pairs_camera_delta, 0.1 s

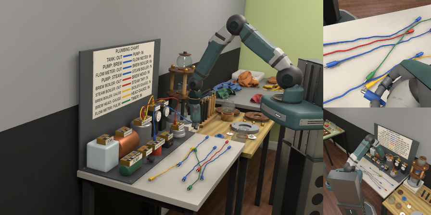R 175 94 2065, -4 61 79, -2 79 -61, 2, tips 18 35 106, 18 58 108, 6 46 62. Base. Camera 777, 6 -96 -27

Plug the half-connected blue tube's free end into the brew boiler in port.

position x=-22 y=-25 z=-22 rotation rx=+4.9 ry=+1.5 rz=+14.0 grip=-2 thumb thumb_x=+1 thumb_y=+8 thumb_z=-4 index index_x=+1 index_y=-8 index_z=-4 middle middle_x=+0 middle_y=+0 middle_z=+0 | base forward=+0 left=+0 turn_left=+0.0
